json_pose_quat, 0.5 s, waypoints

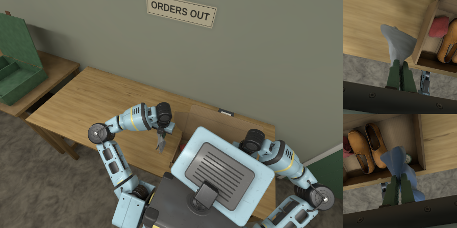R 423 -140 276, 0 0 -100, 0 -100 0, 7. L 420 262 261, 0 0 -100, 0 -100 0, 4. Base. Camera -18 100 1071, 58 17 -79, 35 -93 6
{"right": {"position": [0.423, -0.140, 0.276], "rotation": [0.001, 1.000, -0.002, 0.002], "gripper": 0.007}, "left": {"position": [0.420, 0.262, 0.261], "rotation": [0.000, 1.000, 0.002, -0.002], "gripper": 0.004}, "base": [0.000, 0.000, 0.000]}

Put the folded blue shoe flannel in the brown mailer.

{"right": {"gripper": 0.005}, "left": {"rotation": [-0.001, 1.000, -0.002, -0.004]}, "base": [-0.003, -0.024, -0.004]}
